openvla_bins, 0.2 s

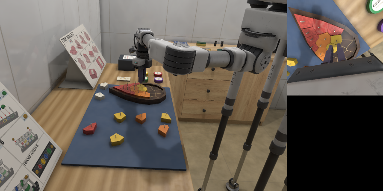R -10 -82 1097, -5 88 48, 56 -37 74, 13. Base. Camera 531, 5 -88 -47

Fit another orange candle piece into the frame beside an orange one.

136 140 102 129 103 113 47 128 128 128
